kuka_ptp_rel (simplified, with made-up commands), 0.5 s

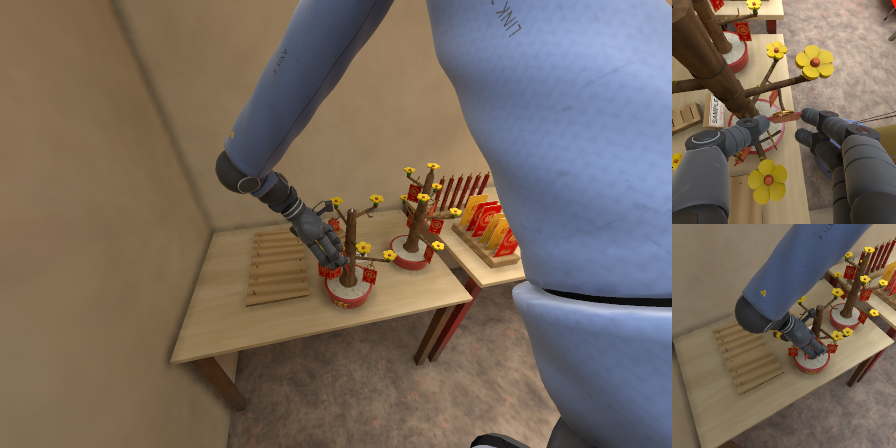R joints 134 -2 -137 117 -70 37 10, 591 -126 268, -12 -58 -80, -99 16 3, 36, tips 0 -30 176, 15 31 178, -15 26 177. Torso joints 557. Base. Head -12 37. Camera 141 -20 727, 78 -17 -60, -21 -98 0

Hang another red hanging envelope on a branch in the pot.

PTP_REL {A1 -1.61, A2 0.09, A3 -1.70, A4 0.39, A5 -0.19, A6 -1.66, A7 -0.76}
GRIP(21.9)
